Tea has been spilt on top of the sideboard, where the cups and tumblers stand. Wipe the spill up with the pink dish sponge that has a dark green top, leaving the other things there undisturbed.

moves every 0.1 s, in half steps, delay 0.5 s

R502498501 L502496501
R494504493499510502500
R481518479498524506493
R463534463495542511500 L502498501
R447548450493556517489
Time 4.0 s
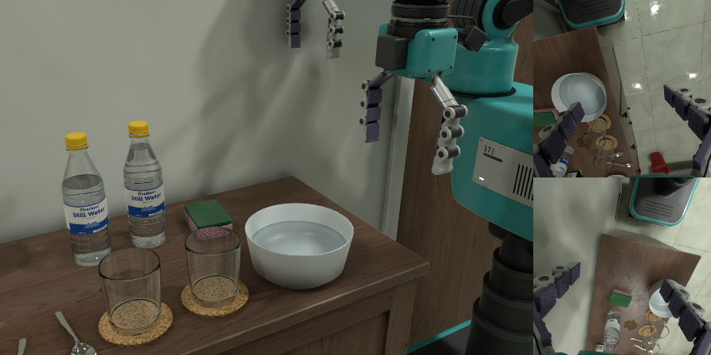C523 R524547514500600500551500414116e615441546 L546560414500600500551500414116e629449454

R439554444494566519500
R436558441496570520496
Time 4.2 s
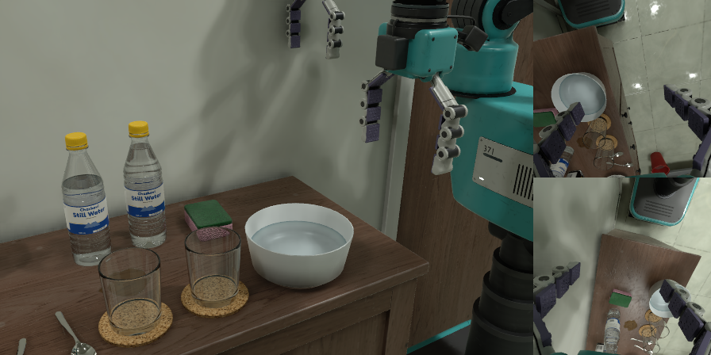C523 R524547514500600500551500414116e615441546 L546560414500600500551500414116e629449454

R436558441498572521500
R436558441500572522496
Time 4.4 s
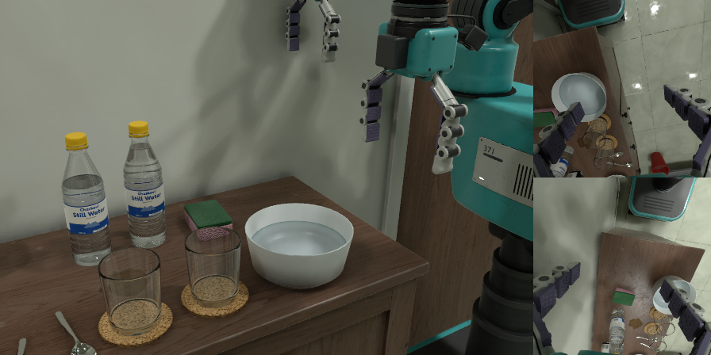C523 R522549512498600499543500410116e613441545 L546560414500600500551500414116e629449454

R437558442502572522500
R437558442504572521496
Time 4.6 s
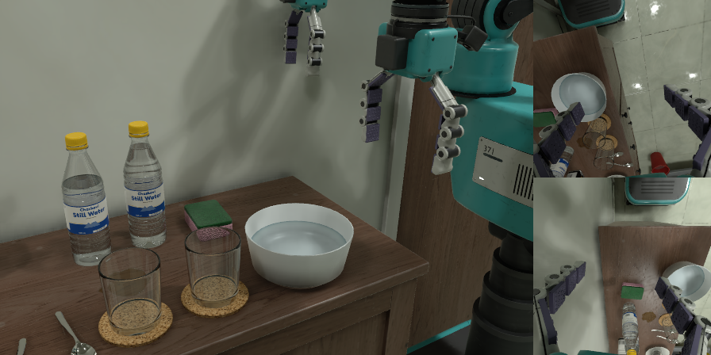C523 R517554507493600498526500403105e608442543 L546560414500600500551500414116e629449454

R437558444507572520500
R435558443509572519496
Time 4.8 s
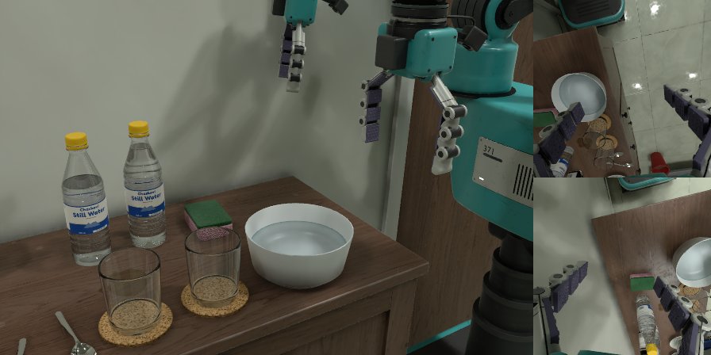C523 R511559502487599500505501400101e602443540 L546560414500600500551500414116e629449454

R435558443512572518500
R437560442513572516496
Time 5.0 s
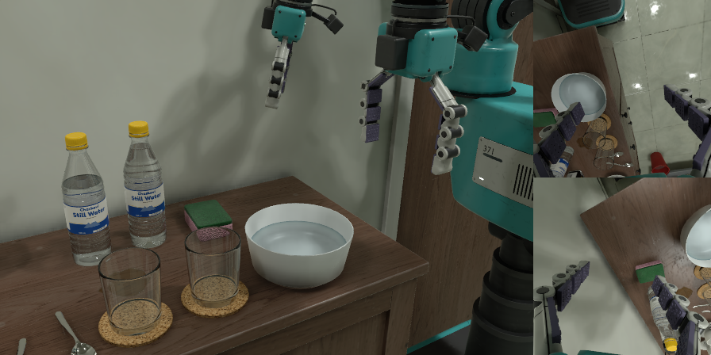C523 R505565497481598504483501402097e594445535 L546560414500600500551500414116e629449454

R437566442514570514500
R436578441514566512500
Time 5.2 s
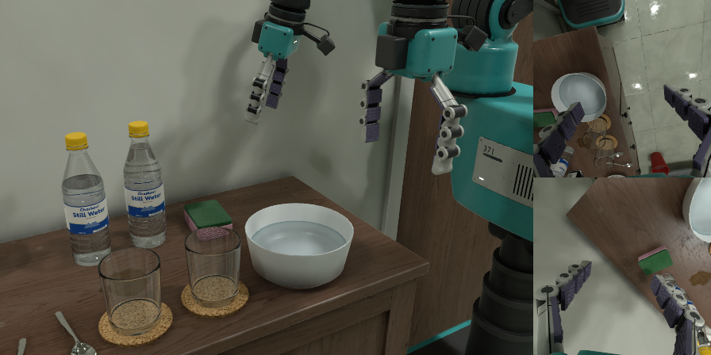C523 R499570492477597510461501408093e587448529 L546560414500600500551500414116e629449454

R445580449511552509500
R460572462508532506500
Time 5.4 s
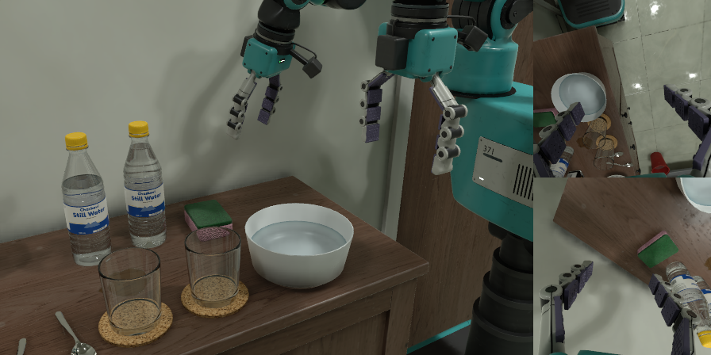C523 R493575487475595519442501418088e580454522 L546560414500600500551500414116e629449454

R477550477503514503500
hold
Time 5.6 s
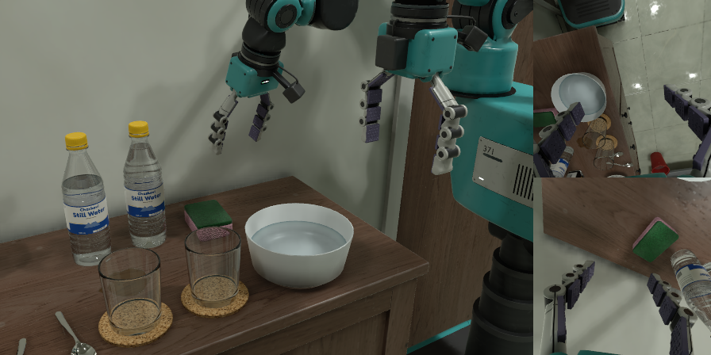C523 R489580483475593526430501429084e572461514 L546560414500600500551500414116e630449454

hold
hold
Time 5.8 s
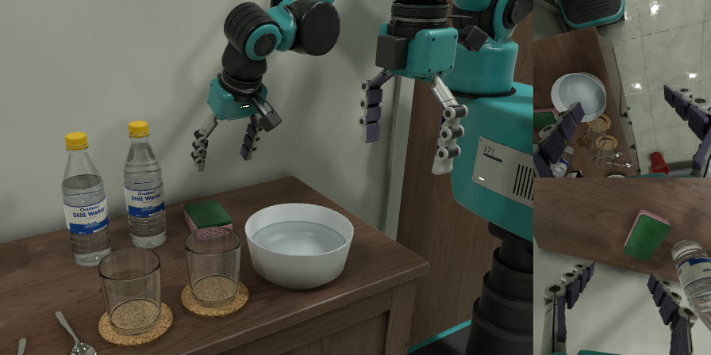C523 R483586478478591535416501445084e564471507 L546560413500600500551500414116e630449454

hold
hold
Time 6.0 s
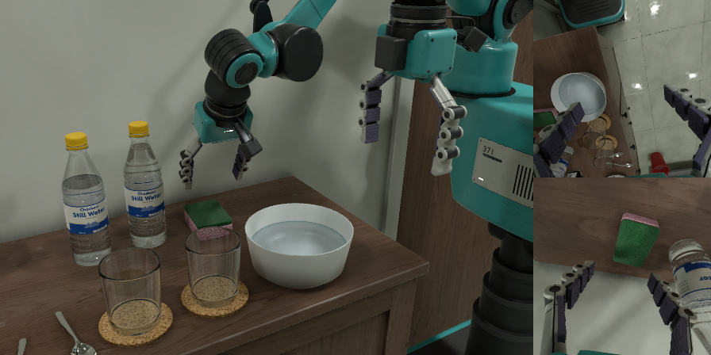C523 R478595473481589542410501457084e559481501 L546561413500600500551500414116e630449454

hold
hold
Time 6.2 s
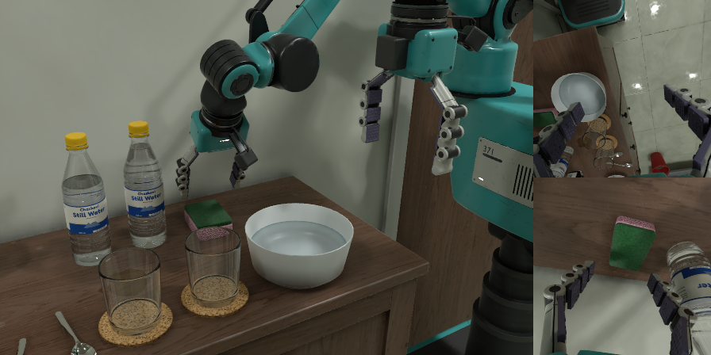C523 R477597472481589542409501458084e557485499 L546560413500600500551500414116e630449454

R502494501
R502492501
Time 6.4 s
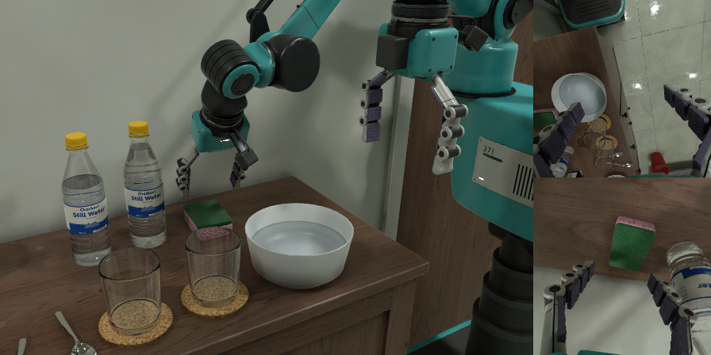C523 R477597472481589542409500458084e557485499 L546560414500600500551500414116e630449454

hold
hold
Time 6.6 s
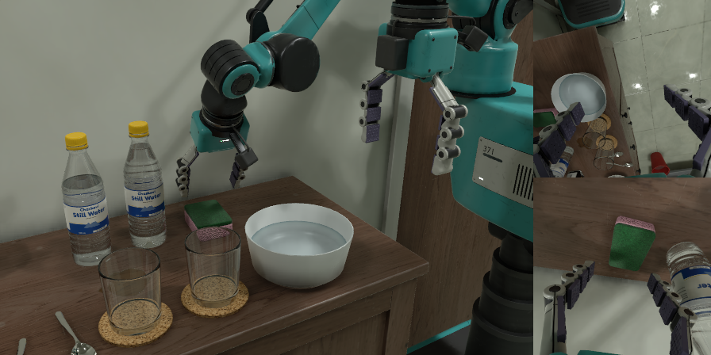C523 R477597472481589541409500458084e557485500 L546560413500600500551500414116e630449454

hold
R498518499
